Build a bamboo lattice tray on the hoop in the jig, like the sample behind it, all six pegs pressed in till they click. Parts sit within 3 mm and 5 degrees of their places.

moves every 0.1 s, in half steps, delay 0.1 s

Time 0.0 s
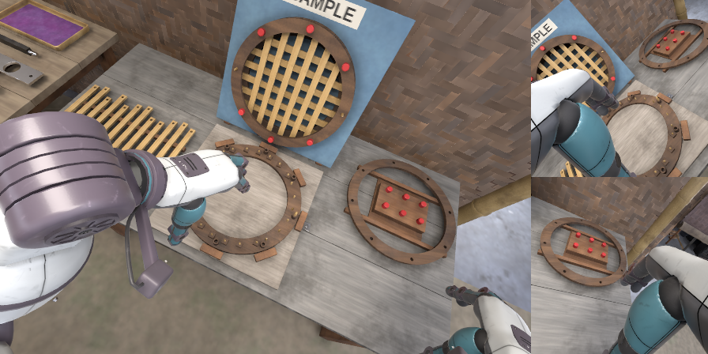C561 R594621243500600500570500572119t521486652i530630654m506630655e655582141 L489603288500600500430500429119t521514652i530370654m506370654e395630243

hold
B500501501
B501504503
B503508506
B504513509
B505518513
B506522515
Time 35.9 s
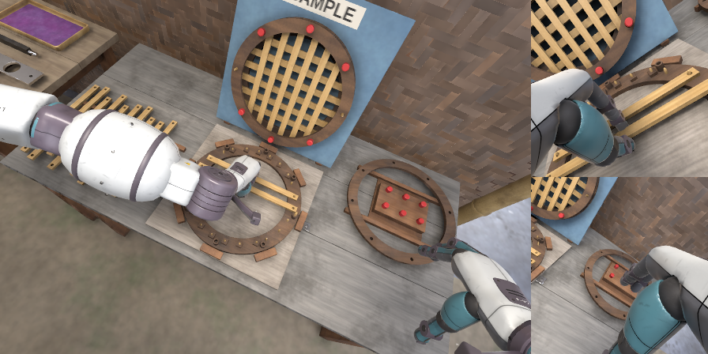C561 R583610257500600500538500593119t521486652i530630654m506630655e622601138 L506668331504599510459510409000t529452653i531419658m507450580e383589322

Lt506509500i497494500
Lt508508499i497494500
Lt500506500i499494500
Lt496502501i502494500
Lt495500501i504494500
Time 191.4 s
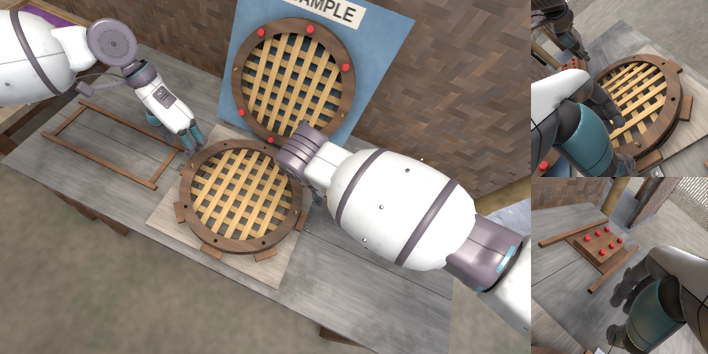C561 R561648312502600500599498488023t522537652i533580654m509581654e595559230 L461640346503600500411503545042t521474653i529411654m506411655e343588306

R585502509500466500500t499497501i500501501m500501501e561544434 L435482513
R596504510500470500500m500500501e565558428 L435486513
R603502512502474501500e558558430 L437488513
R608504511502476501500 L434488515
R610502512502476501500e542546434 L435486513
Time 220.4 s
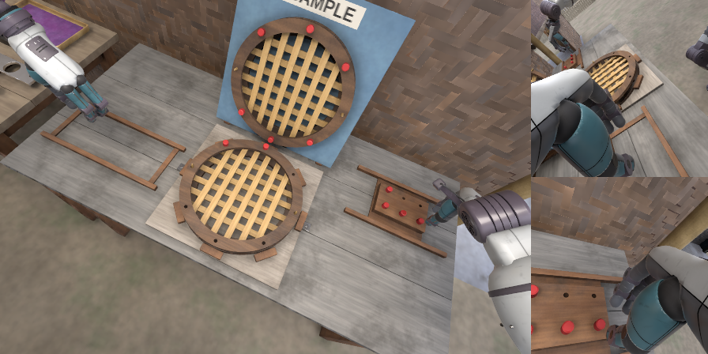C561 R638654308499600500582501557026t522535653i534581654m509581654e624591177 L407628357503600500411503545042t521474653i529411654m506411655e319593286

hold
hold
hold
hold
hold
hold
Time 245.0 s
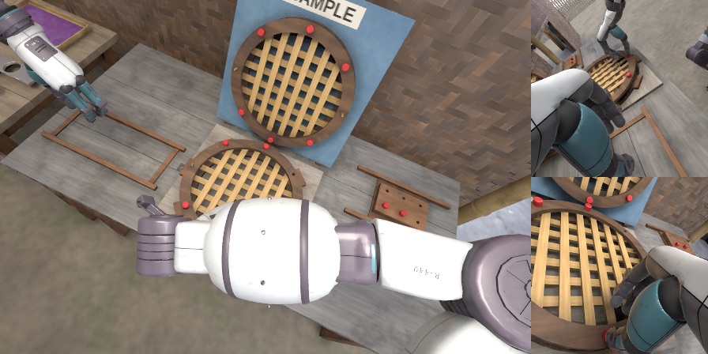C561 R494659293499600500582501557029t520532653i534581655m509581654e578571254 L407628357503600500411503545042t521474653i529411654m506411655e319593286

Rt502505500
Rt502505500
hold
R504516501t503505500
R505504504t503506500
R507488504
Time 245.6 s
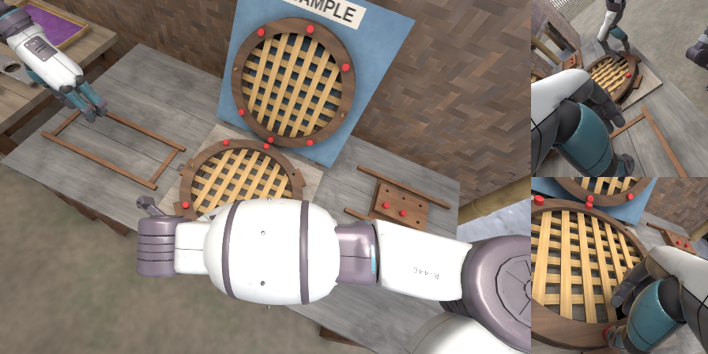C561 R493659293498600499582502557027t521534653i534581655m509581654e578571254 L407628357503600500411503545042t521474653i529411654m506411655e319593286

R509468505
R513452504t502506499
R540452507t499499500e532470458
R574464511t499497500e558482437
R600482515e577502424
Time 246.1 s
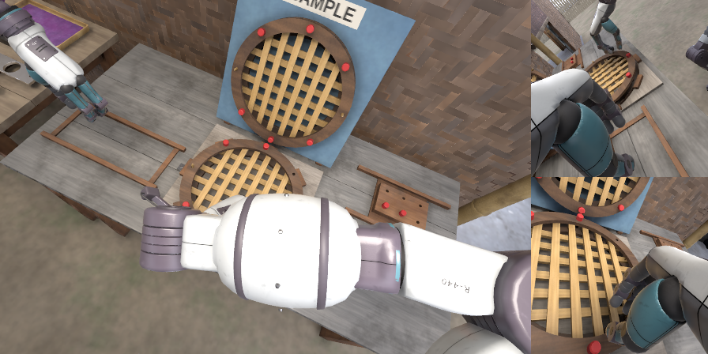C561 R499650294500600500582500557022t523538653i534581655m509581654e581567250 L407628357503600500411503545042t521474653i529411654m506411655e319593286

R608494516t499498500e578512420
R610500516e575514417
R608500518e568520419
R608498518501500498500e561522421
R610498516e555518419
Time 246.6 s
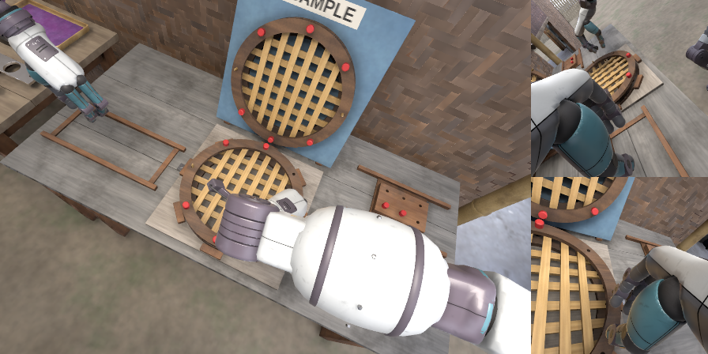C561 R527648298499600500582501557025t522536653i534581655m509581654e600569229 L407628357503600500411503545042t521474653i529411654m506411655e319593286

R610500516e551520420
R608500518e545522424
R608500516e540524427
R608498518e535520429
R608500516e529522436
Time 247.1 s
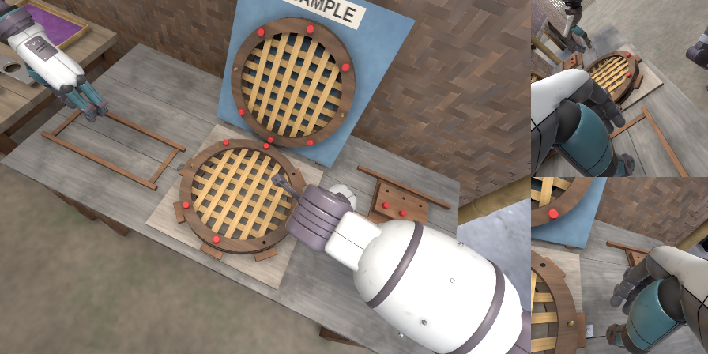C561 R555648303500600500582500557025t521536653i534581655m509581654e613574209 L407628357503600500411503545042t521474653i529411654m506411655e319593286

R608500516e526522439
R608500516e522522444
R608500518e518518449
R608502518
R608502516
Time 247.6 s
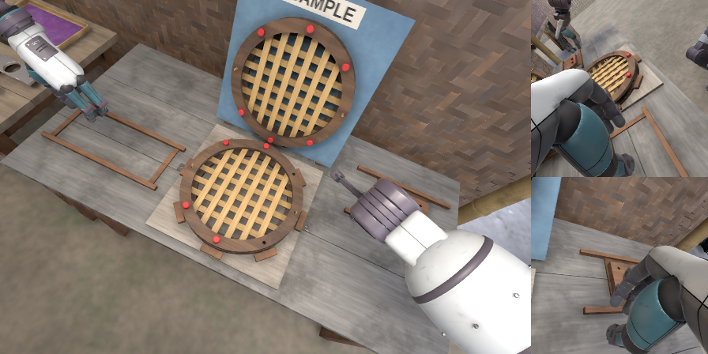C561 R583648307500600500582501557025t521536653i534581655m509581654e619580193 L407628357503600500411503545042t521474653i529411654m506411655e319593286

R608500516e511518466
R608500518e509514471
R606500517e505508477
R606504517501500498500
R598516515
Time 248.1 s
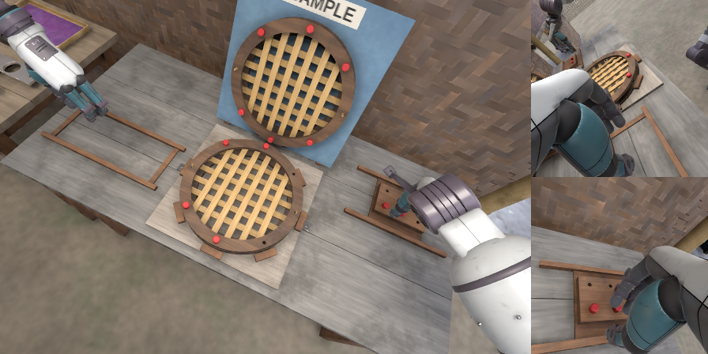C561 R611649311500600500582501557025t521536653i534581655m509581654e622584185 L407628357503600500411503545042t521474653i529411654m506411655e319592286

R586526515
R554540509
R522544503e503510499
R502530501e501506503
Re500500500
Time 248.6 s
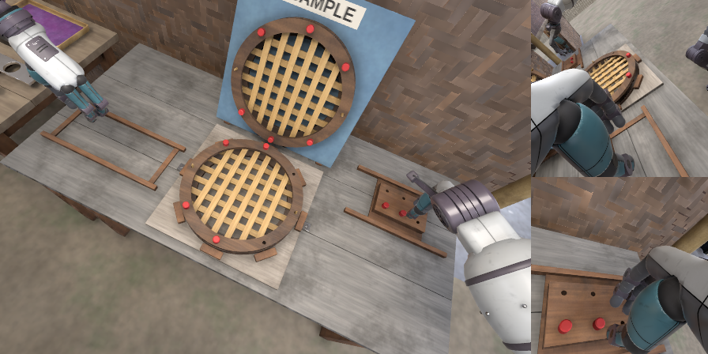C561 R626657313500600500582500557025t521536653i534581655m509581654e623588184 L407628357503600500411503545042t521474653i529411654m506411655e319593286

hold
hold
R499498502
hold
hold
hold
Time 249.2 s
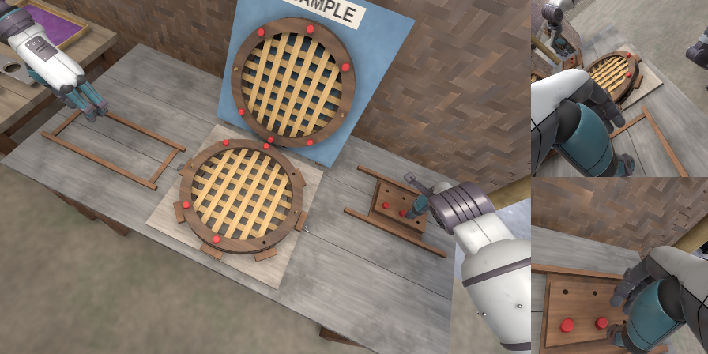C561 R626657313500600500582500557025t521536653i534581655m509581654e623588184 L407628357503600500411503545042t521474653i529411654m506411655e319593286

hold
R493506508
R485514514
R487524513
R494530504
R500532500
R501530498
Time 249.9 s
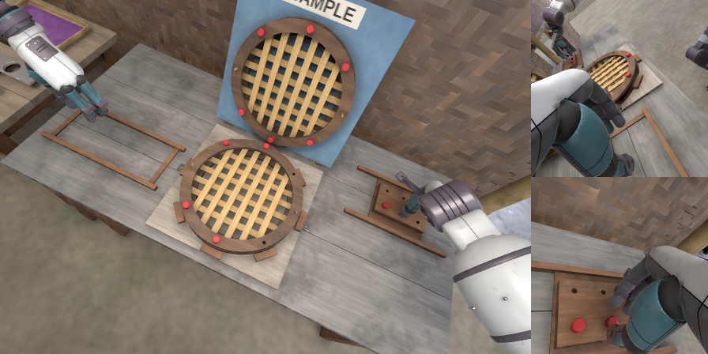C561 R624662316500600500582500557025t521536653i534581655m509581654e622589187 L407628357503600500411503545042t521474653i529411654m506411655e319593286

R502524501
R500518500
R500510500
hold
hold
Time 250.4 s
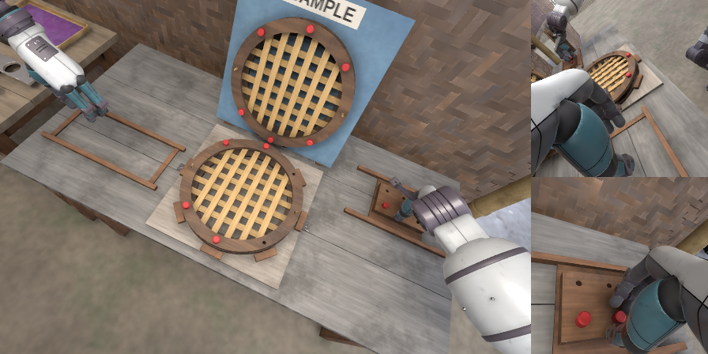C561 R624667315500600500582500557025t521536653i534581655m509581654e623592187 L407628357503600500411503545042t521474653i529411654m506411655e319593286

Rt500502500i500498500m500498500
Rt500505500i500494500m500495500
hold
Rt500504500i500494500m500495500
Rt500504500i500494500m500495500
Rt500504500i500494500m500495500
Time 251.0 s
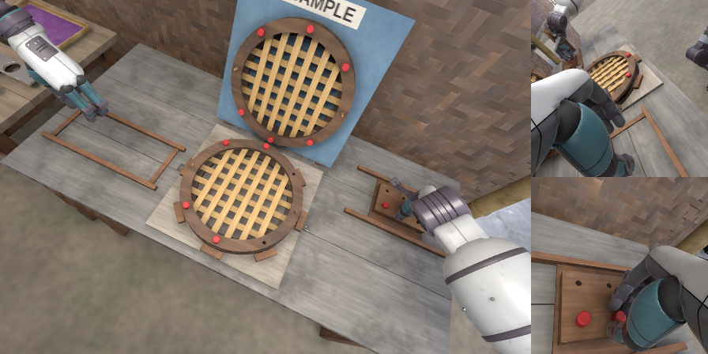C561 R624667315500600500582500557014t522540653i534575655m509576654e623592187 L407628357503600500411503545042t521474653i529411654m506411655e319593286

Rt500501500i500494500m500495500
Rt500504499i499497499m500498499
Rt501514495i498494497m499495497
Rt502523492i498492496m499492495
Rt503523492i498490496m499491495
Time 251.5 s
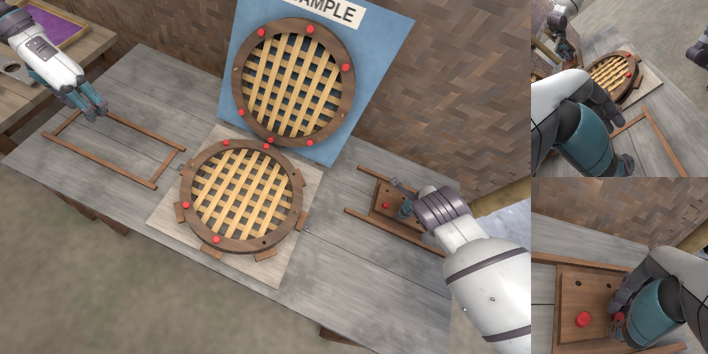C561 R624667315500600500582500557008t521542653i534570655m509572654e623592187 L407628357503600500411503545042t521474653i529411654m506411655e319593286

Ri498488495m499490495
hold
Ri497489496
Rm500489495
hold
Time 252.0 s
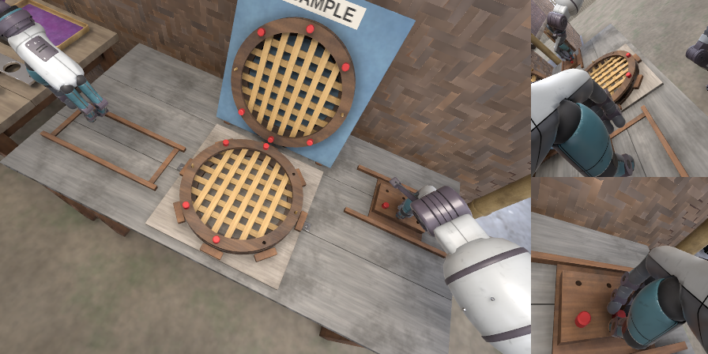C561 R624667315500600500582500557004t522546652i534569654m508572654e623592187 L407628357503600500411503545042t521474653i529411654m506411655e319593286

R500498500
R500482500e499488497
R500464500e499484497
R498448499e497480495 Le500496500
R494440498e498480493
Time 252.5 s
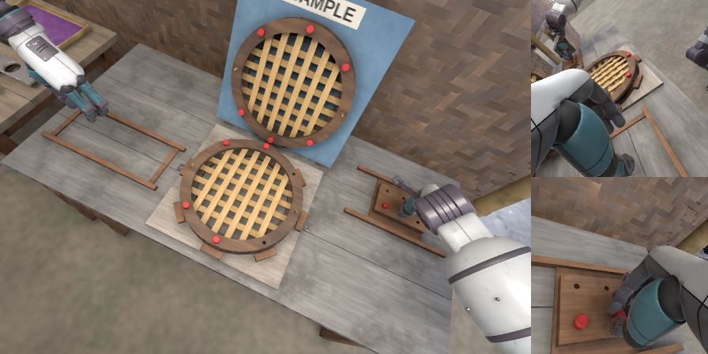C561 R624664315500600500582500557004t522546652i534569654m508572654e623590187 L407628357503600500411503545042t521474653i529411654m506411655e319592286

R475434492e497476491
R451424489t501519493
R421448479
R403470475
R395492473e495482509
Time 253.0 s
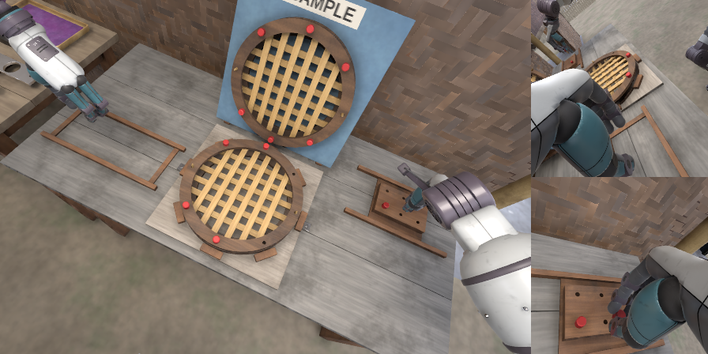C561 R615648313500600501582499557004t522546652i534569654m508572654e622585185 L407628357503600500411503545042t521474653i529411654m506411655e319593286

R393496472e493480515
R392498471e494484517
R392498471e492484525
R392498471e490482530
R392498471e488484536
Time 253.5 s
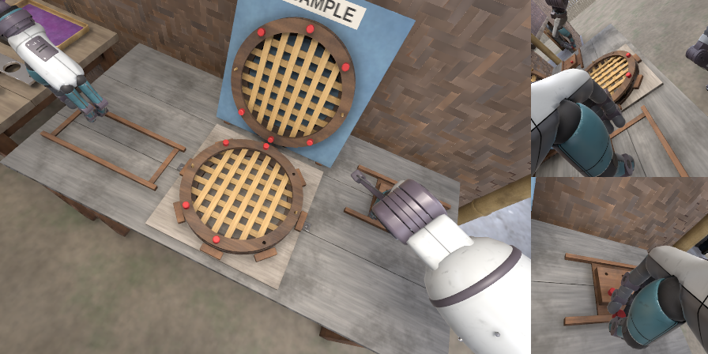C561 R588646306501600501582499557004t522546652i534569654m508572654e620581188 L407628357503600500411503545042t521474653i529411654m506411655e319592286

R392498471e484480543
R392500471e480476550
R391500473e478474554
R391500473499500502500t500519493e475476559
R392502471e469472564
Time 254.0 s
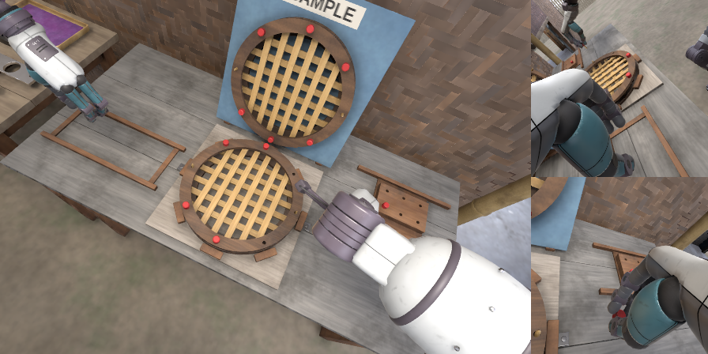C561 R560645298501600501582499557004t522546652i534569654m508572654e616575199 L407628357503600500411503545042t521474653i529411654m506411655e319592286

R392502471e465472569
R392502471e459474575
R393502472e453478580
R397508473e448480582
R407518476e450486578
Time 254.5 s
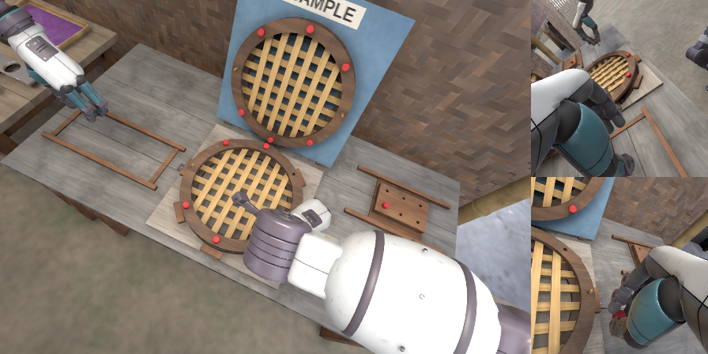C561 R533645291501600501582499557004t522546652i534569654m508572654e607568217 L407628357503600500411503545042t521474653i529411654m506411655e319592286

R438532484e467500557
R473540493e485514533
R496530499
hold
R500502500
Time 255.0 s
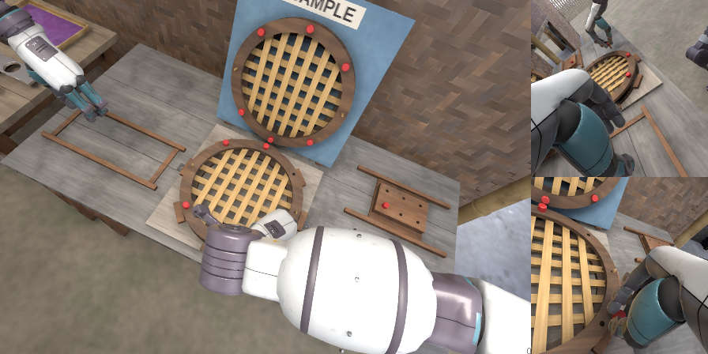C561 R520652288501600500582499557004t522546652i534569654m508572654e599569230 L407628357503600500411503545042t521474653i529411654m506411655e319592286

R498500499
hold
hold
R498504508
R496508513t499519493
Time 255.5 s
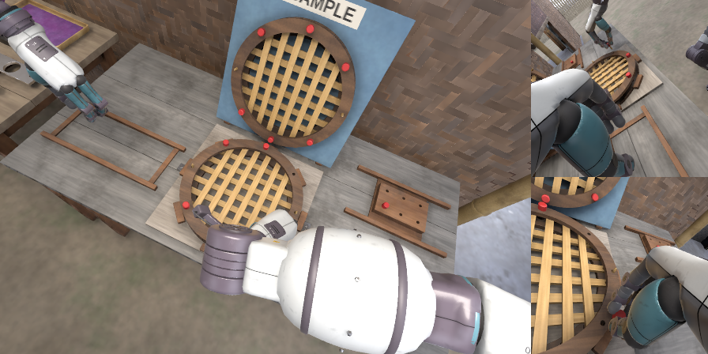C561 R519652287500600500582500557004t522546652i534569654m508572654e599569230 L407628357503600500411503545042t521474653i529411654m506411655e319592286

R494512511
R498514506
R500516500
R500516500
R500514500
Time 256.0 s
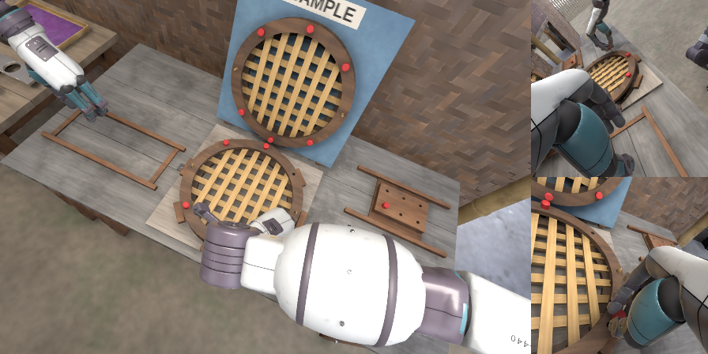C561 R519655289500600500582500557004t521546652i534569654m508572654e599571233 L407628357503600500411503545042t521474653i529411654m506411655e319592286

R500512500
R500508500
hold
hold
hold
R500506500t499509497i499495498m500494498
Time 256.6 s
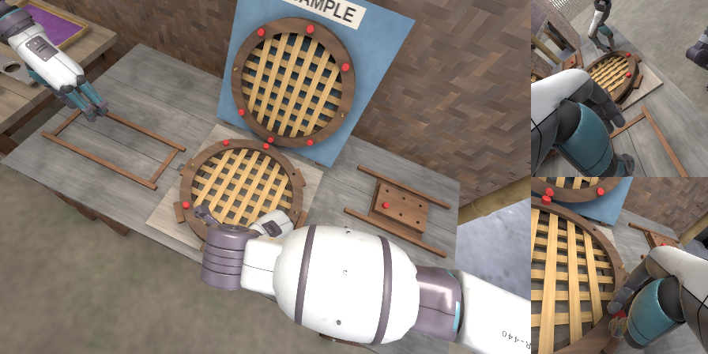C561 R519658289500600500582500557004t521546652i534569654m508572654e599573233 L407628357503600500411503545042t521474653i529411654m506411655e319592286

R500510500t501500500i500499500m500499500
R500510500t500499500i500501500m500501500
R500510500
Rt499500500i499501500m500501500e499500502
R500502500t500499500i499501500m500501500
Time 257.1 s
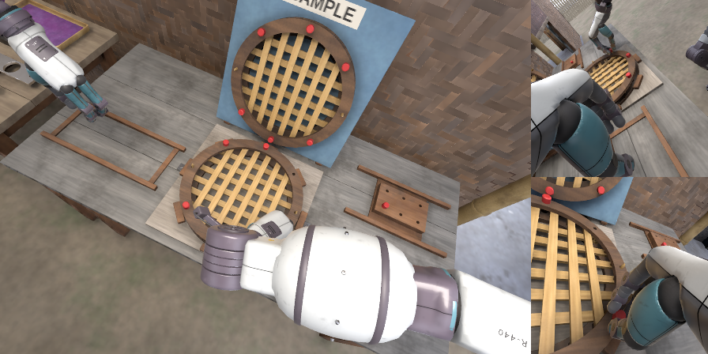C561 R519659289500600500582500557008t521544653i534570654m508573654e599574234 L407628357503600500411503545042t521474653i529411654m506411655e319592286

R500492500t500496500i500505500m500505500
R500484500t500491500i500512500m501509500
R506476502m501509500
R511474506t500496500i500505500m501503500
R520480511m501499500e511488478
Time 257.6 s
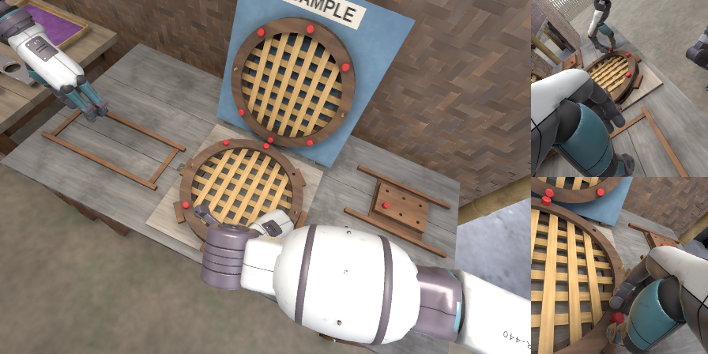C561 R519657290500600500582500557025t521536653i534581655m508582654e599572233 L407628357503600500411503545042t521474653i529411654m506411655e319592286

R527490515i500498500e514494477
R527498515i500499500e515500480
R521504513
R510512507
R503518503
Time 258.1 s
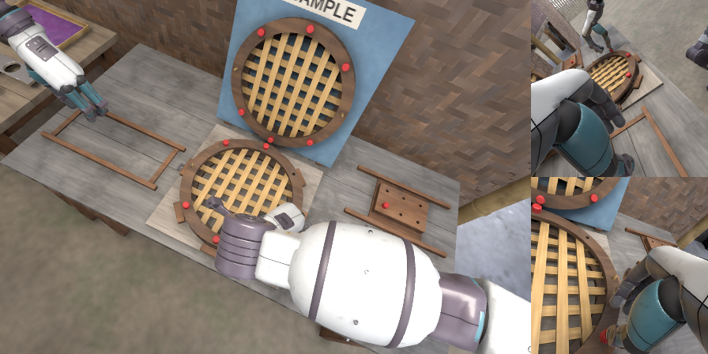C561 R525654293500600500582500557025t521535653i534581655m509581654e602571228 L407628357503600500411503545042t521474653i529411654m506411655e319592286

R498522499t500500501
R499526497
R499530497
R501534498t500498501
Rt500497501
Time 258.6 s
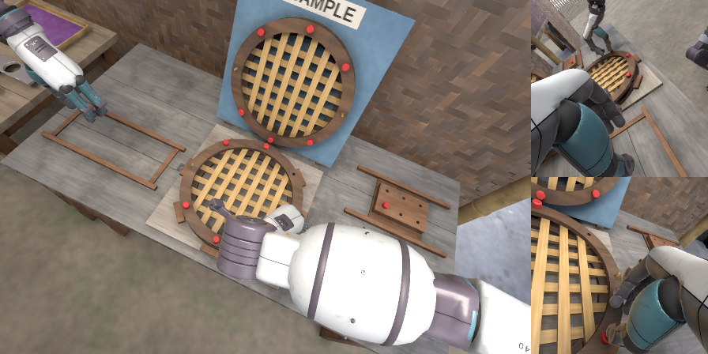C561 R525658293500600500582500557023t521537653i534581655m509581654e602574229 L407628357503600500411503545042t521474653i529411654m506411655e319592286

R501526498
Rt501495501
Rt501494501
R502522501
R504510501t501493502e494494506
R506494502t501493502e496484499
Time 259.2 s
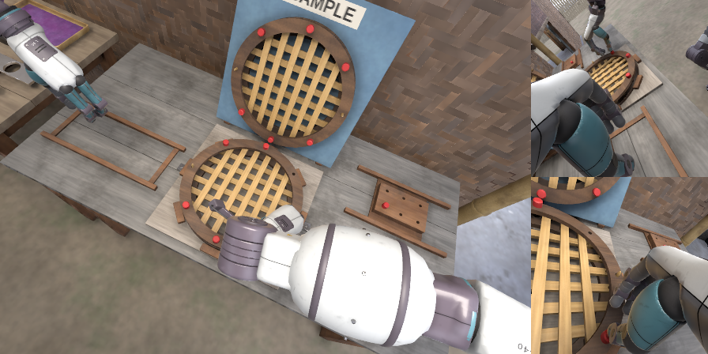C561 R524658293498600500582501557022t521538652i534581655m509581654e603574229 L407628357503600500411503545042t521474653i529411654m506411655e319592286

R505470504t501493502
R511450504501500498500t500497501
R543450512t500502499
R577466521t500504499e538498434
R602484530e545508424
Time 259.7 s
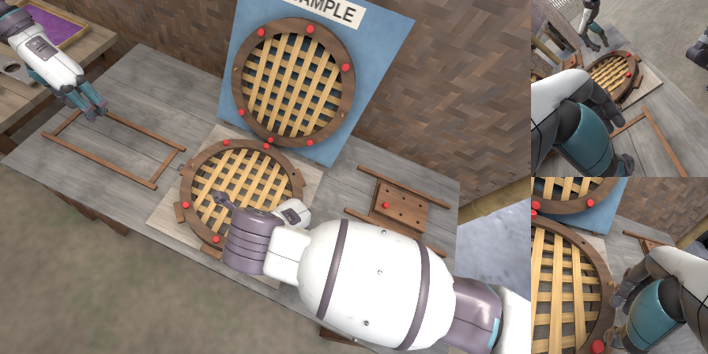C561 R529650294500600500582500557029t522531654i534581655m509581654e604571224 L407628357503600500411503545042t521474653i529411654m506411655e319592286

R609494533e542518427
R609500533e538524433
R609498533e533522437
R609500533e529522442
R609500533e525522447
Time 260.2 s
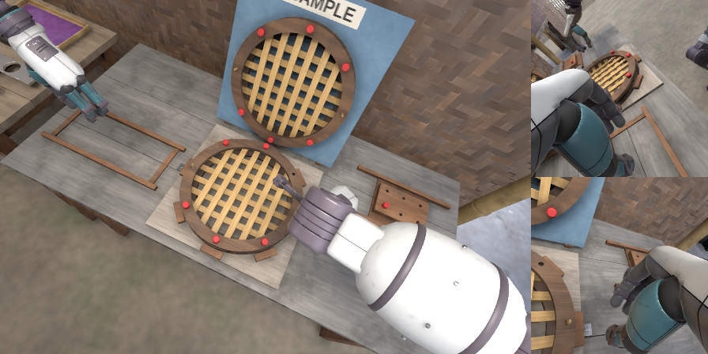C561 R556648302499600499582501557026t522535653i534581655m509581654e614575206 L407628357503600500411503545042t521474653i529411654m506411655e319592286

R609502533e521522454
R609502533e517518459
R609502533e512514468
R607500532
R607500532
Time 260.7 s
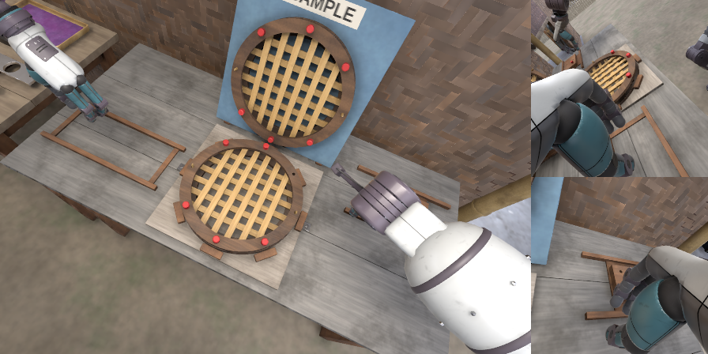C561 R584648311499600499582501557026t522535653i534581655m509581654e619579195 L407628357503600500411503545042t521474653i529411654m506411655e319592286

R607504532
R602514530e505512491
R590528527
R557540518
R525546508
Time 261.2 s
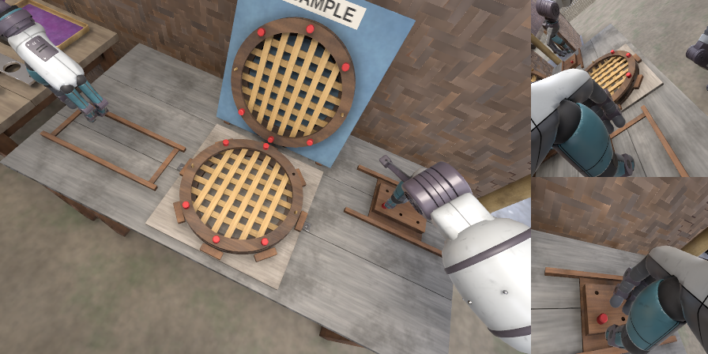C561 R610651318499600499582501557026t522535653i534581655m509581654e620583192 L407628357503600500411503545042t521474653i529411654m506411655e319592286

R503532503
hold
hold
hold
R494508506
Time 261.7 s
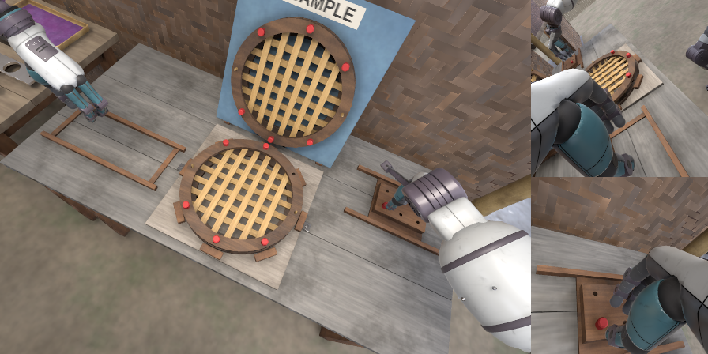C561 R613657319499600500582500557026t522535653i534581655m509581654e621586192 L407628357503600500411503545042t521474653i529411654m506411655e319592286

R487516513
R487526513
R494530504e498506514
R500532500e498506506 Le499506502
R501528498e499502504
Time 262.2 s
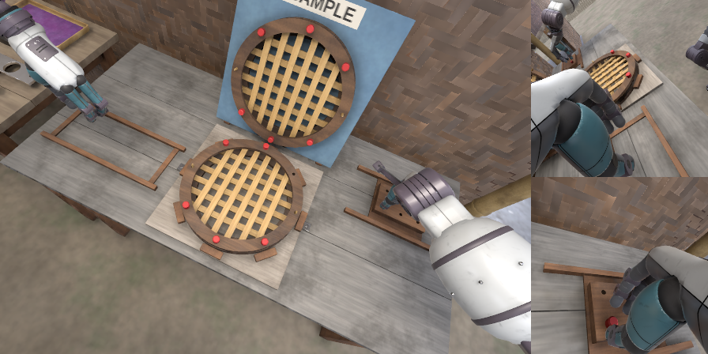C561 R611662321499600500582500557026t522535653i534581655m509581654e620588195 L407628357503600500411503545042t521474653i529411654m506411655e319592286

R499526497e501512503
R499514502e502508501
R500508500e499504502 Le500496500
Re499502502
hold
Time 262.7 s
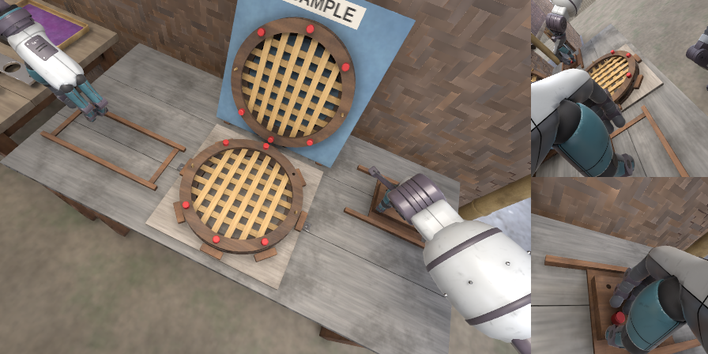C561 R611667321499600500582500557026t522535653i534581655m509581654e620589196 L407628357503600500411503545042t521474653i529411654m506411655e319592286

hold
Rt499502500i500498500m500499500
Rt499505500i500495500m500495500
hold
Rt500505500i500495500m500495500
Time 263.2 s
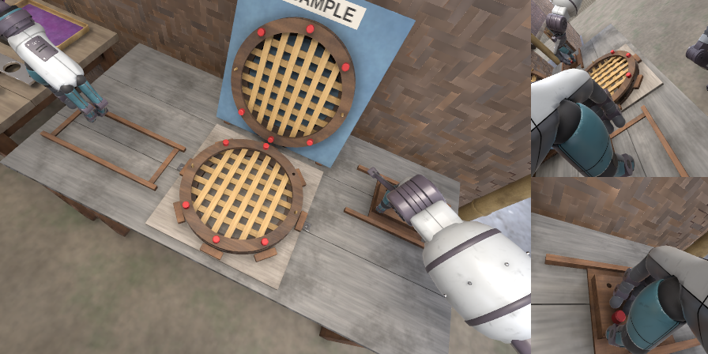C561 R611667321499600500582500557022t521537653i534579655m509579654e620589196 L407628357503600500411503545042t521474653i529411654m506411655e319593286

Rt500505500i500495500m500495500
Rt500505500i500495500m500495500
Rt500505500i500495500m500495500
Rt500502500i500499500m500499500
Rt501510497i499496498m499496498
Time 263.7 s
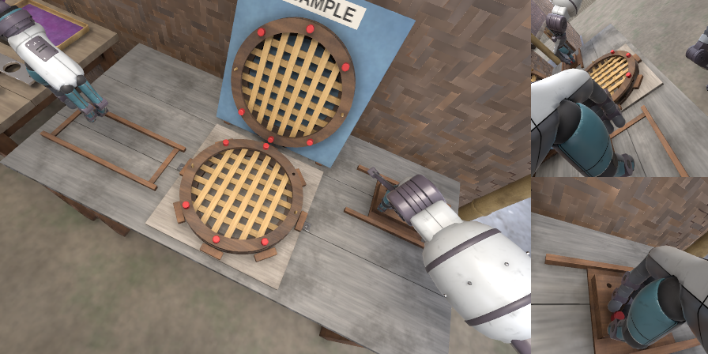C561 R611667321499600500582500557010t521542654i534572655m509573655e620589196 L407628357503600500411503545042t521474653i529411654m506411655e319593286

Rt502519494i498492497m499492496
Rt503524491i498489496m499489495
Rt502519492i498490496m499491495
Rt501515495i498490497m500491497
Rm500492497
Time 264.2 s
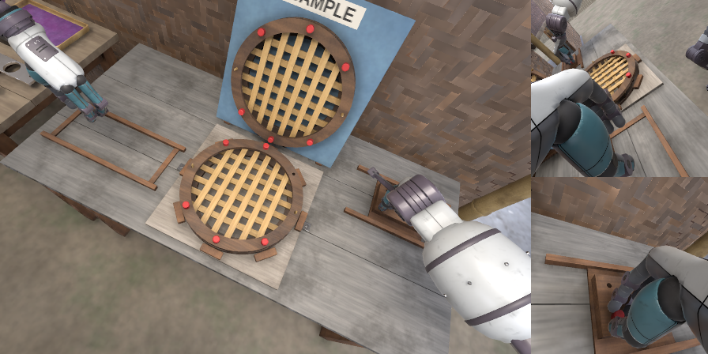C561 R611667321499600500582500557006t522546653i534572655m508572654e620589196 L407628357503600500411503545042t521474653i529411654m506411655e319593286

hold
hold
R499498502
R500484500
R500466500
